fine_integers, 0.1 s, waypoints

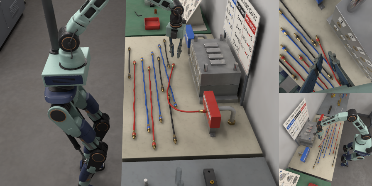R 594 109 133, 3 5 -100, 93 -37 1, 24. Base. Camera 384 -1483 1095, 0 79 -61, 100 -2 -3
59409,10926,13323,-25783,-17463,-831,2364,0,0,0

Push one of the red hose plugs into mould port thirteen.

59136,13806,13268,-25093,-18370,-818,2451,51,41,5
